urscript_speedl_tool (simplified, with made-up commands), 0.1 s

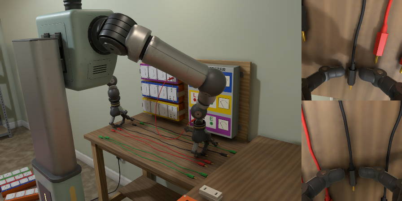R 213 624 1134, 5 100 6, 69 -8 72, 20, tips 0 -20 128, 23 100 131, 0 18 131, -23 103 129. L -250 623 1575, 4 100 7, -68 8 -72, 20, tips 0 20 129, 23 -102 129, 0 -18 131, -23 -103 129. Base. Camera 626, -2 28 96, 100 6 0

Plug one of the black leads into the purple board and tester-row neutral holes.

right: speedl(in_tool([0.000, 0.000, 0.000, 0.00, 0.00, 0.00]), a=5)
right: rq_move(215)
right: set_thumb([0.000, 0.011, 0.005])
right: set_index([0.000, 0.000, 0.000])
right: set_middle([0.000, -0.010, 0.000])
right: set_ring([0.000, 0.000, 0.000])
left: speedl(in_tool([0.000, 0.000, 0.000, 0.00, 0.00, 0.00]), a=5)
left: rq_move(215)
left: set_thumb([0.000, 0.000, 0.000])
left: set_index([0.000, 0.000, 0.000])
left: set_middle([0.000, 0.011, -0.005])
left: set_ring([0.000, 0.000, 0.000])
set_base([0.000, 0.000, 0.00])
